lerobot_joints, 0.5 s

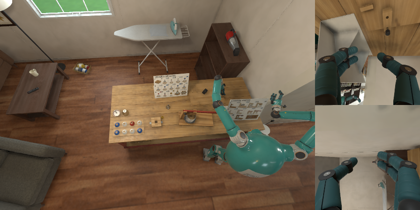R joints 140 48 -109 126 34 -95 -58, 532 -82 1269, 99 -15 1, 0 -2 -100, 43, tips 0 -31 146, 12 29 147, -12 29 147. L joints 94 67 -81 48 -41 94 4, 558 330 1064, -6 -61 -79, 100 0 -8, 41, tips 0 30 145, 12 -29 147, -12 -29 147. Torso joints 477. Base. Camera -381 872 2351, 41 10 -91, 26 -96 1
{"right_j1.pos": 139.7, "right_j2.pos": 48.4, "right_j3.pos": -108.7, "right_j4.pos": 126.3, "right_j5.pos": 34.2, "right_j6.pos": -95.3, "right_j7.pos": -58.4, "right_grip.pos": 34, "right_thumb_x.pos": 0.0, "right_thumb_y.pos": -30.5, "right_thumb_z.pos": 145.6, "right_index_x.pos": 11.5, "right_index_y.pos": 29.4, "right_index_z.pos": 146.7, "right_middle_x.pos": -11.5, "right_middle_y.pos": 29.4, "right_middle_z.pos": 146.6, "left_j1.pos": 94.0, "left_j2.pos": 67.1, "left_j3.pos": -80.7, "left_j4.pos": 47.7, "left_j5.pos": -41.2, "left_j6.pos": 94.3, "left_j7.pos": 4.5, "left_grip.pos": 33, "left_thumb_x.pos": 0.0, "left_thumb_y.pos": 29.8, "left_thumb_z.pos": 145.1, "left_index_x.pos": 11.5, "left_index_y.pos": -28.7, "left_index_z.pos": 146.8, "left_middle_x.pos": -11.5, "left_middle_y.pos": -28.6, "left_middle_z.pos": 146.8, "t1.pos": 476.5, "forward.pos": 0.0, "left.pos": 0.0, "turn_left.pos": 0.0}

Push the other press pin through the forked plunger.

{"right_j1.pos": 139.7, "right_j2.pos": 48.4, "right_j3.pos": -108.7, "right_j4.pos": 126.3, "right_j5.pos": 34.2, "right_j6.pos": -95.3, "right_j7.pos": -58.4, "right_grip.pos": 34, "right_thumb_x.pos": 0.0, "right_thumb_y.pos": -30.7, "right_thumb_z.pos": 145.7, "right_index_x.pos": 11.5, "right_index_y.pos": 29.4, "right_index_z.pos": 146.7, "right_middle_x.pos": -11.5, "right_middle_y.pos": 29.1, "right_middle_z.pos": 146.6, "left_j1.pos": 88.1, "left_j2.pos": 66.1, "left_j3.pos": -82.8, "left_j4.pos": 58.9, "left_j5.pos": -46.5, "left_j6.pos": 67.0, "left_j7.pos": 20.5, "left_grip.pos": 33, "left_thumb_x.pos": 0.0, "left_thumb_y.pos": 29.9, "left_thumb_z.pos": 145.1, "left_index_x.pos": 11.5, "left_index_y.pos": -28.7, "left_index_z.pos": 146.7, "left_middle_x.pos": -11.5, "left_middle_y.pos": -28.6, "left_middle_z.pos": 146.8, "t1.pos": 476.5, "forward.pos": 0.0, "left.pos": 0.0, "turn_left.pos": 0.0}
